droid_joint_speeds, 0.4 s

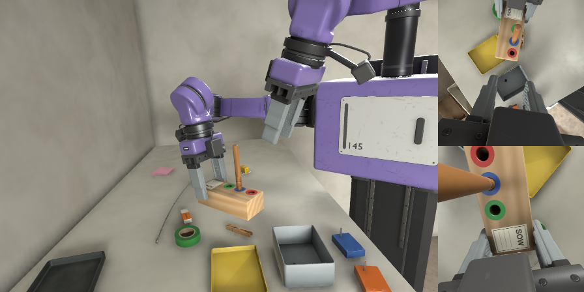R joints 95 78 96 120 -39 -113 -10, 424 -287 132, 0 18 -98, 100 1 0, 59. L joints 138 8 71 87 -12 -78 -1, 412 -122 277, 0 -35 -94, -100 1 0, 40. Torso joints 653. Base. Camera 804 92 378, -71 -65 -26, -66 75 -8

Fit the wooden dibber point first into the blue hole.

[0.00, 0.03, 0.00, 0.01, 0.00, 0.00, -0.01, 0.47, 0.01, -0.01, 0.00, 0.00, 0.00, 0.00, 0.01, 0.58, 0.000, 0.138, 0.007, 0.247]
